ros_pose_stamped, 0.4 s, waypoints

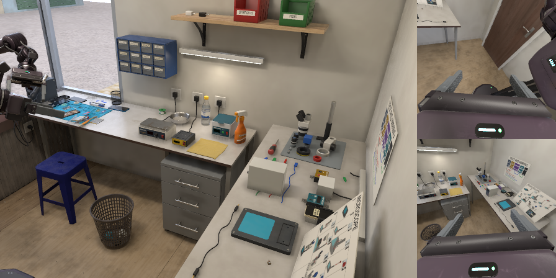R 399 -440 527, 90 -6 -42, 2 -98 19, 110. L 408 27 428, -30 -76 -57, -94 15 30, 110. Base. Camera 200 -1395 904, 56 69 -46, 78 -62 3
right_pose: {position: {x: 0.3992, y: -0.4398, z: 0.5271}, orientation: {x: 0.841, y: 0.062, z: 0.531, w: 0.077}}
right_gripper: {position: 0.1100}
left_pose: {position: {x: 0.4079, y: 0.0275, z: 0.4279}, orientation: {x: 0.625, y: -0.629, z: 0.186, w: 0.423}}
left_gripper: {position: 0.1100}
base: {forward: 0.0000, left: 0.0000, turn_left: 0.000}

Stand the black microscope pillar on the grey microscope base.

right_pose: {position: {x: 0.3991, y: -0.4400, z: 0.5271}, orientation: {x: 0.841, y: 0.062, z: 0.532, w: 0.077}}
left_pose: {position: {x: 0.4081, y: 0.0272, z: 0.4279}, orientation: {x: 0.625, y: -0.630, z: 0.186, w: 0.423}}
base: {forward: 0.1005, left: -0.0289, turn_left: -0.105}
